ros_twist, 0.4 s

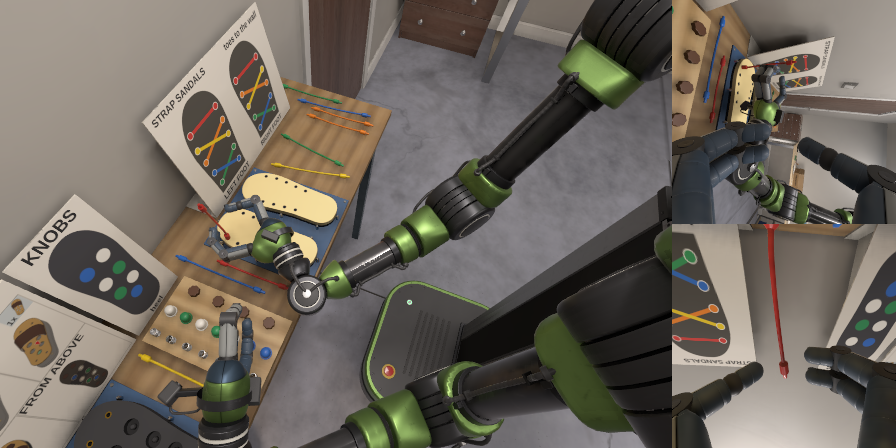R 634 117 976, 99 2 14, 0 99 -16, 39, tips 0 -29 129, 12 28 131, -12 28 131. L 480 276 1050, 41 -87 -27, 5 -27 96, 27, tips 0 22 129, 12 -21 131, -12 -21 131. Base. Camera 303 363 1586, 16 -46 -87, -93 -37 3

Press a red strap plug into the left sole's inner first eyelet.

right_twist: {linear: {x: 0.022, y: -0.001, z: 0.004}, angular: {x: 0.00, y: 0.02, z: 0.00}}
right_gripper: {position: 0.030}
right_thumb: {thumb_x: 0.000, thumb_y: 0.013, thumb_z: 0.000}
right_index: {index_x: 0.000, index_y: -0.012, index_z: 0.000}
right_middle: {middle_x: 0.000, middle_y: -0.011, middle_z: 0.000}
left_twist: {linear: {x: -0.001, y: -0.001, z: 0.000}, angular: {x: 0.00, y: 0.00, z: 0.00}}
left_gripper: {position: 0.027}
left_thumb: {thumb_x: 0.000, thumb_y: 0.000, thumb_z: 0.000}
left_index: {index_x: 0.000, index_y: 0.000, index_z: 0.000}
left_middle: {middle_x: 0.000, middle_y: 0.000, middle_z: 0.000}
cmd_vel: {linear: {x: 0.000, y: 0.000}, angular: {z: 0.000}}
